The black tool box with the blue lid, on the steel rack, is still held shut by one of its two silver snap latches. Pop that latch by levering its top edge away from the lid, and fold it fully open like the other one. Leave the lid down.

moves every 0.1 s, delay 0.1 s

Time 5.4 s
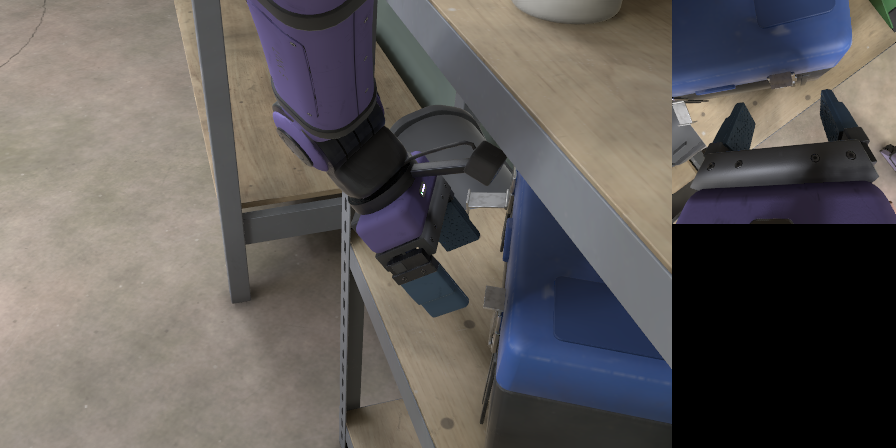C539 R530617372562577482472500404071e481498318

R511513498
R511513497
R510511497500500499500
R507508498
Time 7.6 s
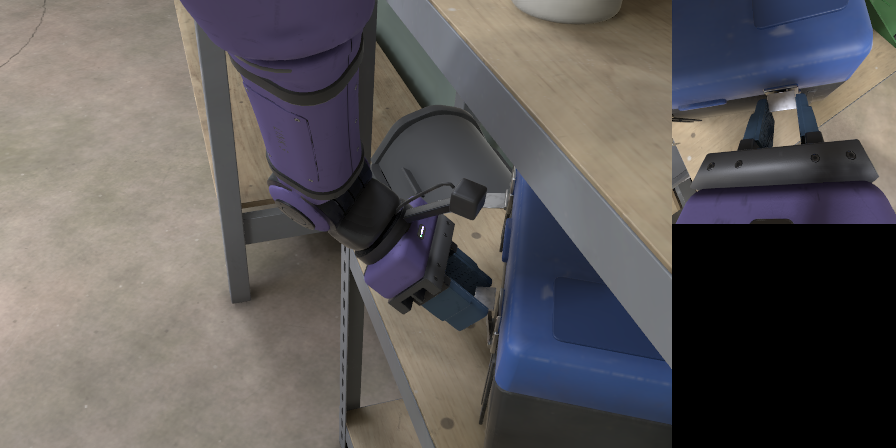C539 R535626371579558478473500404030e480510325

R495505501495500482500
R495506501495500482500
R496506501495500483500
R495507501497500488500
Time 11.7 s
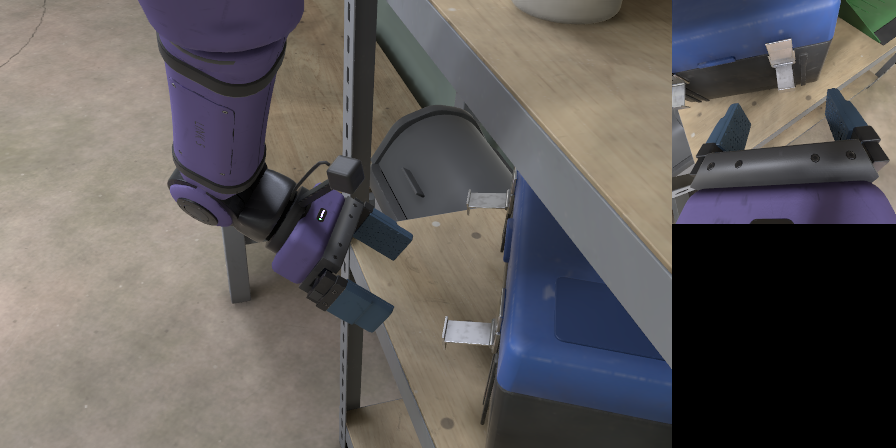C539 R515623377585546476473500404094e477512334

done
